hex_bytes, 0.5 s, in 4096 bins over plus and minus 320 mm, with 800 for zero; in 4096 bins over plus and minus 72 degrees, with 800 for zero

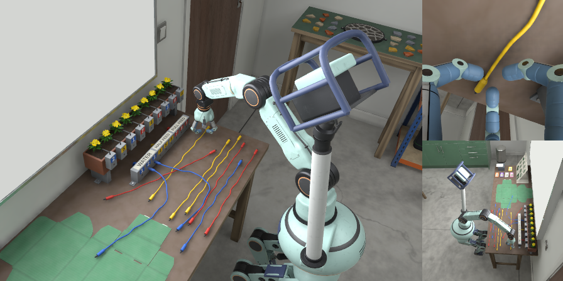R 63 1207 1463, 7 99 12, -88 0 47, 27, tips 0 -21 133, 19 11 133, -19 10 133. Base. Camera 1228, 5 65 75, 100 -8 0

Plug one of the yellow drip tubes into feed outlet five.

7E78078178047F9813CF7800800800800800800800800800800800800
